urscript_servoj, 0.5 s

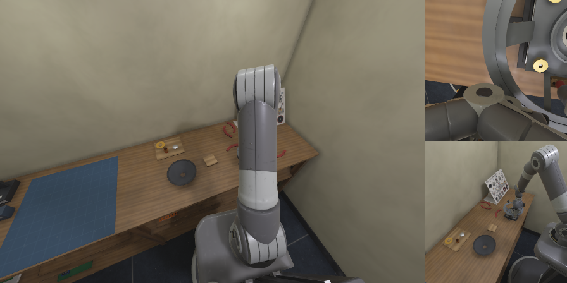R joints 2 35 -28 119 16 53 15, 439 -157 99, -13 17 -98, 15 -97 -19, 34, tips 0 30 122, 30 -54 62, 0 88 177, -30 -55 58. Torso joints 818. Base. Camera 15 141 864, 64 -13 -75, -20 -98 0
servoj([0.0372, 0.6096, -0.4884, 2.0786, 0.2800, 0.9195, 0.2672])
rq_move(197)
set_thumb([0.000, 0.030, 0.122])
set_index([0.030, -0.054, 0.062])
set_middle([0.000, 0.088, 0.177])
set_ring([-0.030, -0.055, 0.058])
set_torso([0.818])
set_base([0.000, 0.000, 0.0000])

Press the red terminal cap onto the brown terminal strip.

servoj([0.0569, 0.6268, -0.4729, 2.0700, 0.2911, 0.9310, 0.2448])
rq_move(223)
set_index([0.030, -0.054, 0.061])
set_middle([0.000, 0.081, 0.181])
set_ring([-0.030, -0.054, 0.058])
set_base([0.000, 0.000, -0.0006])
